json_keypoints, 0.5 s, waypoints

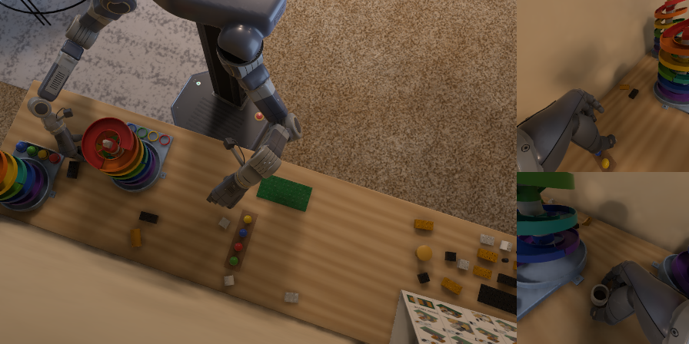R 516 -217 741, -26 39 -88, 86 51 -2, 32, tips 15 14 125, 15 79 125, 6 44 74, -10 40 66, -21 39 60. L 433 328 1000, 2 -27 -96, -97 24 -9, 31, tips 15 -15 125, 14 -79 125, 6 -44 74, -10 -40 66, -21 -39 60. Base. Camera 558 540 2250, -18 -11 -98, -50 87 0
{"right": {"points": [546.9, -263.9, 846.7, 493.3, -230.1, 741.5, 538.2, -203.4, 740.2], "thumb": [14.9, 14.3, 124.7], "index": [15.1, 79.3, 125.4], "middle": [6.2, 43.7, 73.9], "ring": [-9.5, 39.8, 65.8], "little": [-21.3, 39.2, 59.8]}, "left": {"points": [430.7, 360.1, 1115.1, 407.9, 333.8, 997.4, 457.7, 321.3, 1001.8], "thumb": [15.0, -14.8, 124.5], "index": [14.5, -78.7, 125.4], "middle": [6.3, -43.8, 74.1], "ring": [-9.8, -40.3, 65.8], "little": [-21.0, -39.3, 59.5]}, "base": [0.0, 0.0, 0.000]}

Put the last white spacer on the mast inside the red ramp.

{"right": {"points": [546.8, -263.5, 846.9, 497.1, -227.5, 741.5, 534.3, -205.4, 740.5], "thumb": [14.9, 20.3, 124.8], "index": [15.1, 74.3, 125.4], "middle": [6.2, 43.3, 73.3], "ring": [-9.5, 39.7, 65.8], "little": [-21.2, 39.2, 59.9]}, "left": {"points": [430.6, 360.2, 1115.1, 407.8, 333.8, 997.4, 457.6, 321.3, 1001.8], "thumb": [15.2, -14.8, 124.6], "middle": [6.3, -43.1, 73.4], "ring": [-9.9, -40.3, 65.3], "little": [-21.4, -38.6, 58.9]}, "base": [-0.1, 0.1, 0.000]}
